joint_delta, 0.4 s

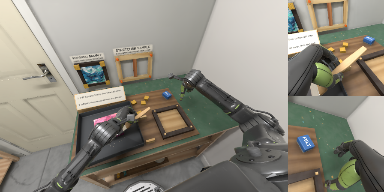R joints 26 59 -21 107 31 -91 65, 483 -440 944, 0 1 -100, 72 -69 0, 72, tips 15 3 124, 24 90 126, 6 90 126, -10 40 66, -22 39 59. L joints 28 13 -54 116 10 -67 69, 424 -105 934, 6 -59 -80, -98 10 -14, 15, tips 16 -31 124, 21 -63 125, 5 -60 125, -12 -56 121, -27 -84 110. Torso joints 457. Base. Camera 98 -31 1429, 66 -25 -71, -35 -94 0

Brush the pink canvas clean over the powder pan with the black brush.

R500500500499500501500501t500499500i500501500m500500500r500500500l500500500 L466651555577591558480486t500465484i499516494m500512494r501505498l500500500 B500500500
